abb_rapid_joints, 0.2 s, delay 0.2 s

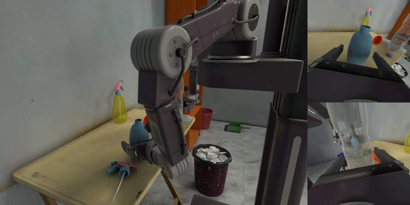R joints 40 108 73 60 90 -1, 328 -118 100, 17 99 0, 99 -17 0, 110. L joints 67 100 98 78 71 -18, 343 237 71, 73 -63 -26, -65 -76 1, 110. Torso joints 718. Camera 32 766 388, 41 -87 -27, -91 -42 -1
T_ROB_R: MoveAbsJ [40.1,107.7,73.3,59.6,89.7,-0.9], vmax, fine, tool0;
T_ROB_R: g_MoveTo 110.0;
T_ROB_L: MoveAbsJ [66.9,99.9,97.8,78.0,70.5,-17.6], vmax, fine, tool0;
T_ROB_L: g_MoveTo 110.0;
Set_torso [718.2];

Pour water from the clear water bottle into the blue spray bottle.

T_ROB_R: MoveAbsJ [36.5,107.5,76.1,63.5,88.5,-3.2], vmax, fine, tool0;
T_ROB_L: MoveAbsJ [62.5,101.1,97.4,82.9,71.8,-18.9], vmax, fine, tool0;
